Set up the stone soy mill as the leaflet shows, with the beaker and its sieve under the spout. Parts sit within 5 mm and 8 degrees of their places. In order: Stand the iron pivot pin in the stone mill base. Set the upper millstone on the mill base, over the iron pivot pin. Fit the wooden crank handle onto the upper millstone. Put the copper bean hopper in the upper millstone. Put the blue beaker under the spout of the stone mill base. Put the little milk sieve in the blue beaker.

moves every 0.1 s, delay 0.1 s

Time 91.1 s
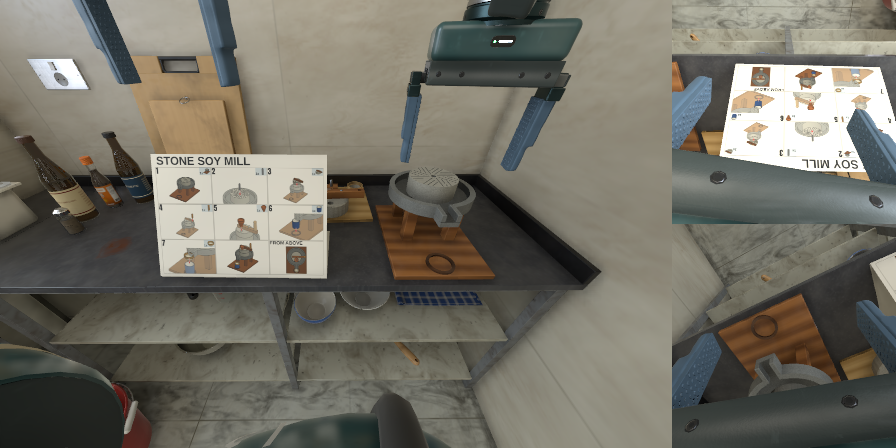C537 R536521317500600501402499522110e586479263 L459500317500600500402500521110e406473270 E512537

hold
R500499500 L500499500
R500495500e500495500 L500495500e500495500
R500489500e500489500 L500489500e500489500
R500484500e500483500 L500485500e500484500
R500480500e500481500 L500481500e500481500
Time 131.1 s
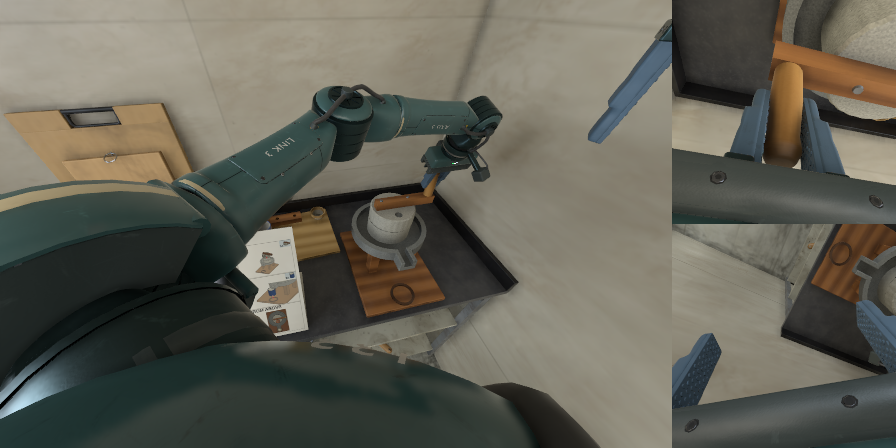C545 R572517293500600501423499564110e593476222 L564588383493594532403501477024e500527335 E539545

hold
L500501500500500500518
hold
hold
hold
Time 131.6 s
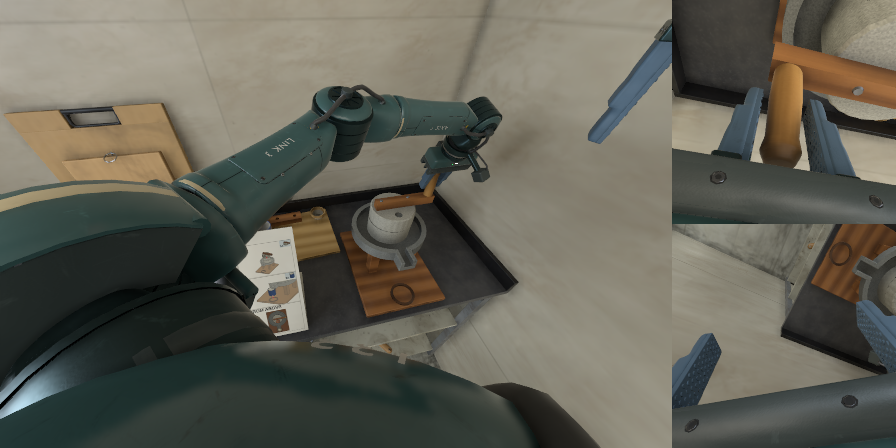C545 R572517293500600501423500564110e593476222 L564588383493594532403501477039e499528335 E539545

hold
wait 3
L500492500
L500484500
L500476500
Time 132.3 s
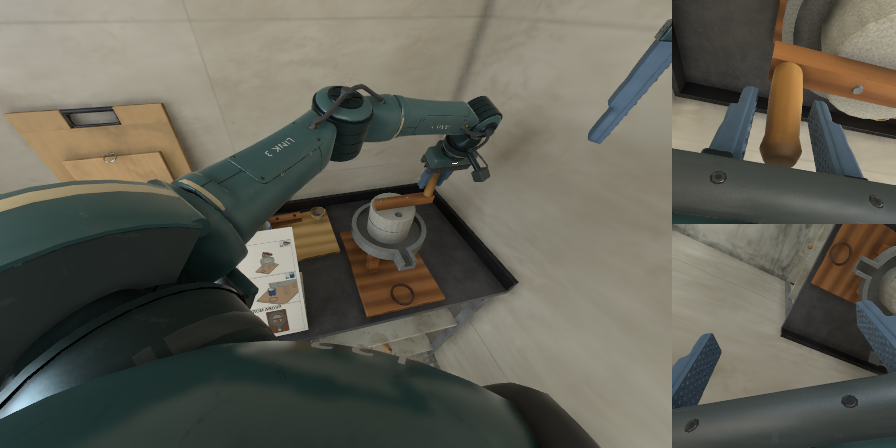C545 R572517293500600501423499564110e593476222 L564587383493594532403501477042e499527335 E539545

L498471500500499500500
L489468502500498501500
L476473504499496501500
L459487508499494500500
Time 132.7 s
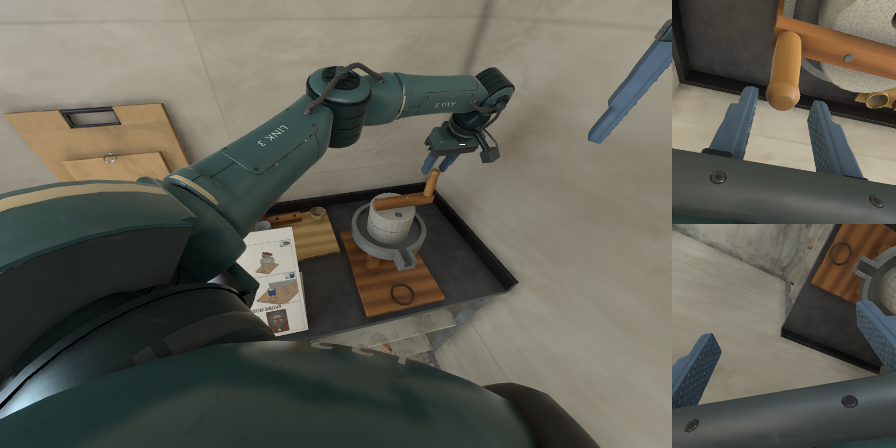C545 R572517293500600501423499564110e593476222 L562575383493594532403501476042e497521335 E539545

L445502511499492499505e446489521
L440512511499492499500
L441517510498491500506
L442520510498490500500
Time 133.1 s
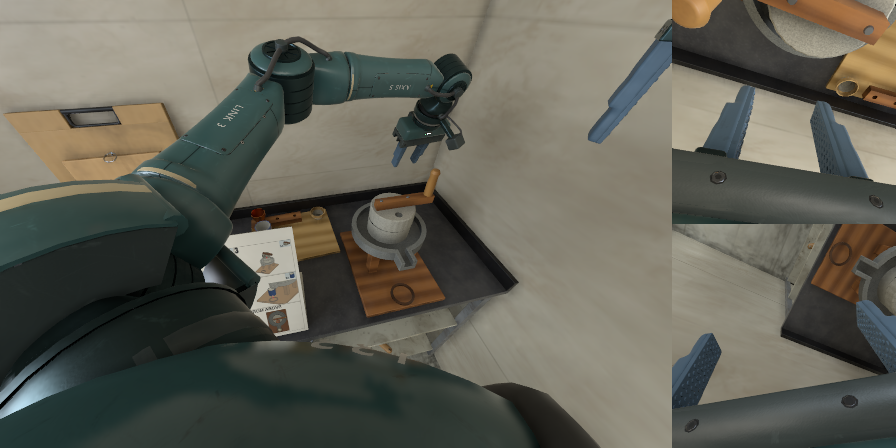C545 R572517293500600501423499564110e593476222 L540574387490595530406501465047e476516343 E539545

L442522511498490500506
L442523511498490499500
L443524510498490499506
L444525510499489500500
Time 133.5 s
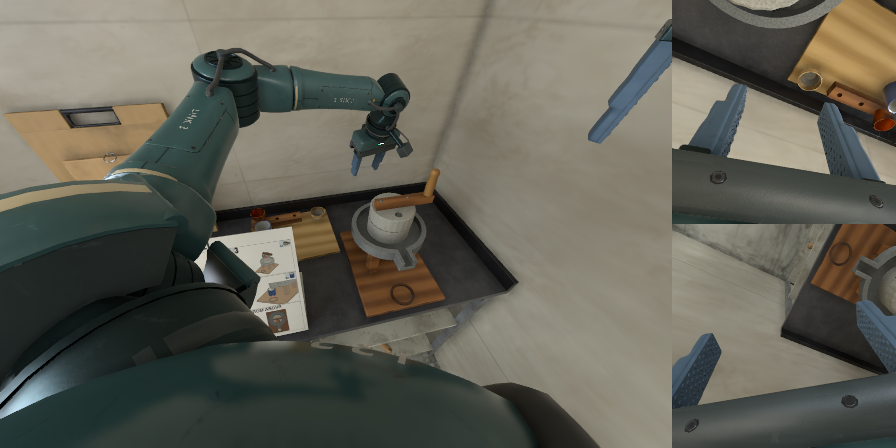C545 R572517293500600501423499564110e593476222 L515583392487596526412501452059e455520346 E539545

L444525510499489500506
L445525510498489499500
L444527510498489499505
L445527510499490499500
